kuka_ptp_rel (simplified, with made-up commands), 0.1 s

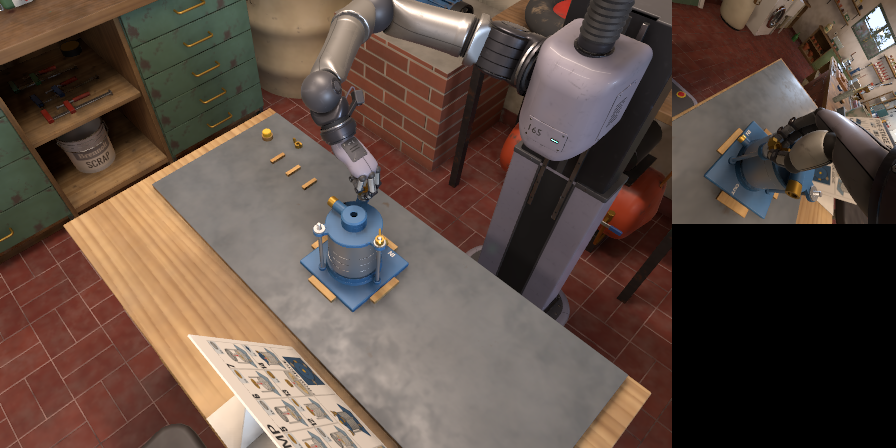R joints 114 63 70 97 -48 -70 -60, 466 -166 1038, 0 0 -100, 4 100 0, 7, tips 13 29 104, 20 50 105, 5 49 105, -8 36 47. Torso joints 782. Base. Camera 937 292 1755, -41 -47 -78, -73 68 -3

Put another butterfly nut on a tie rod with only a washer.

GRIP(0.0)
